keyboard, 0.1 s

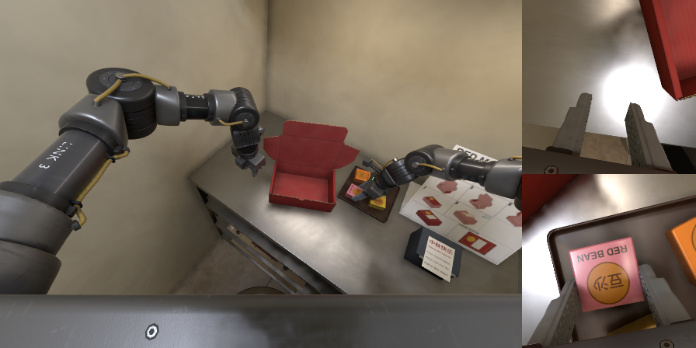R 397 713 416, -25 95 18, 60 0 80, 57. L -39 592 441, 2 99 13, 74 7 -67, 34. Base. Head 0 54. Camera 1593, 0 81 58, 100 0 0

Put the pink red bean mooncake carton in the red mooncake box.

R> a1 r18 w1 x7
